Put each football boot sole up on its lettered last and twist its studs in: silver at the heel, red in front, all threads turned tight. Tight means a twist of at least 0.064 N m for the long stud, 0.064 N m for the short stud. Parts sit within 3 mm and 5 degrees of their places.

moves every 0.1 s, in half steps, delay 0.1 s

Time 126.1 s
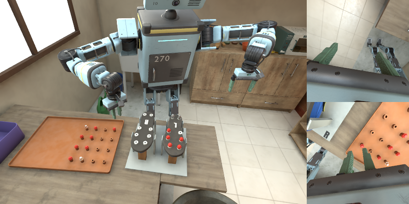C538 R449663417500600500437500422025e387597462 L620632444500600500400500499100e663569508

R472578511502482501500
R478558509500486500500
R489532504
hold
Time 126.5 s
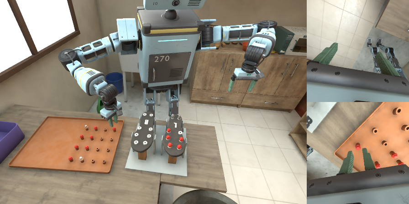C538 R444676418500600500446500416025e386599464 L620632444500600500400500499100e663569508

hold
hold
R500520500
R500538500
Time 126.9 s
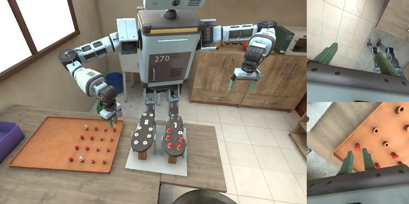C538 R444679419500600500445500416025e386599464 L620632444500600500400500499100e663569508

R499542502
R500532500499500502500
R502518501
hold
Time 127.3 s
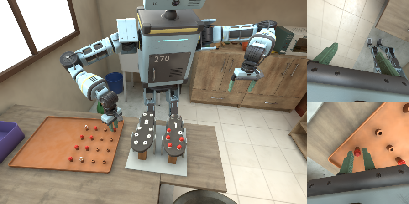C538 R444685419500600500445499416025e388602463 L620632444500600500400500499100e663569508

hold
R500500500500500500475
hold
hold
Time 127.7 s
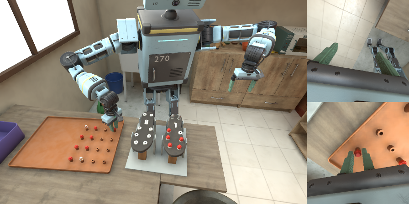C538 R444685419500600500445499416016e388602463 L620632444500600500400500499100e663569508

hold
R500494500
R503468500
R508436496500498500500
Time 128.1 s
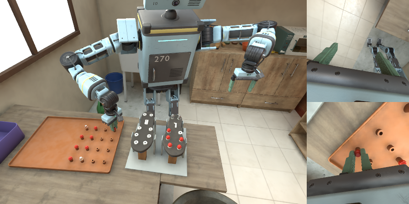C538 R444682419500600499445499416016e387601463 L620632444500600500400500499100e663569508

R519414492500492500500
R530404490503486500500
R537404487503482500500
R544408485500480500500e518488466
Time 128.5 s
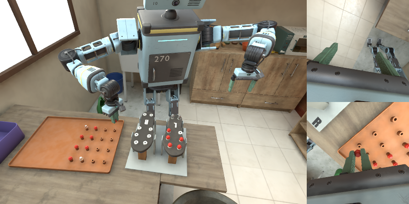C538 R451659416500600500456500410016e388598461 L620632444500600500400500499100e663569508

R557422480500476500500
R568438476503470500500
R574464475503466500500
R576482475500464500500
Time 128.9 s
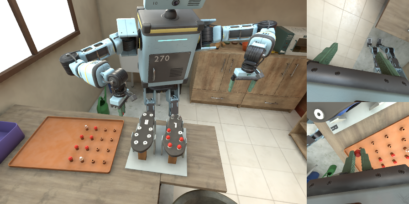C538 R464648412500600501475501403016e397599449 L620632444500600500400500499100e663568508

R579492474500464500500
R579496474500464500500
R576500475498464499500
R576502475498464499500
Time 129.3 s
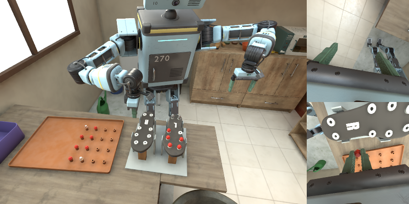C538 R481647407500600500503500400016e411603436 L620632444500600500400500499100e663568508

R578500473500464500500e569502454
R578500476500464500500
R578500476500464500500
R576500475500464500500
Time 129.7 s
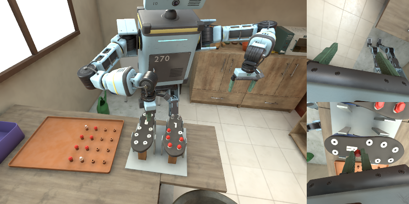C538 R499647401499600500530501405016e427604427 L620632444500600500400500499100e663569508

R576500475500464497500
R576502475500464497500
R576502475500464500500
R576500475500464500500
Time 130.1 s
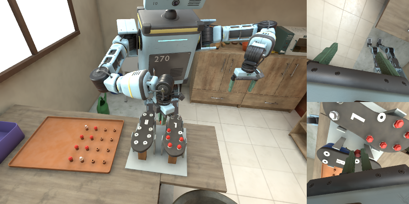C538 R516647395499600501556501417016e444603421 L620632444500600500400500499100e663569508

R578498476498464499500
R575498476498466499500
R561498478500472500500
R544498485500478500500
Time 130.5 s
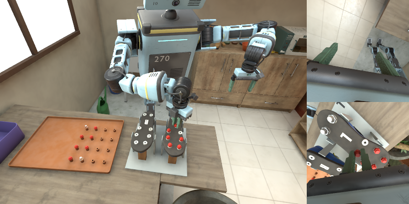C538 R532647390499600500575501434016e461601419 L620632444500600500400500499100e663569508

R523498492498488499500
R510498497498496499500
hold
hold
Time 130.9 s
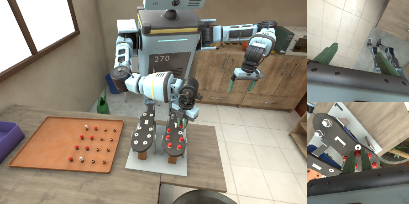C538 R535646389500600500579500438016e465600419 L620632444500600500400500499100e663569508

hold
R497518498
R495534496
R496532499
R498522499
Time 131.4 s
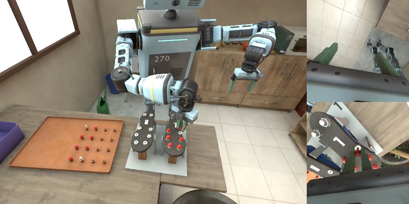C538 R534651389500600500578500438016e464603420 L620632444500600500400500499100e663569508

R500520500
R500518500500504500500
R500510500500530500500e500502500
R500504500500560500500e502502501
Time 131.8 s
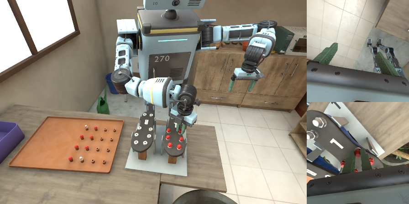C538 R534655389500600500576500435016e464604420 L620632444500600500400500499100e663569508

R500502500500586500500
R500502500499600502500
R500502500499606502500
R500502500498606499500
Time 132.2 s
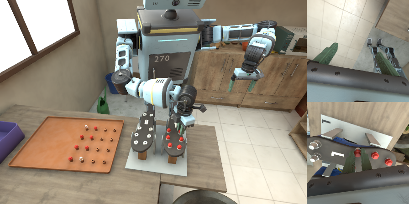C538 R534655389499600500508500400016e465607421 L620632444500600500400500499100e663568508

R500502500498606499500e500512503
R500502500499608502500
R500502500499608502500
R500500500497606500500
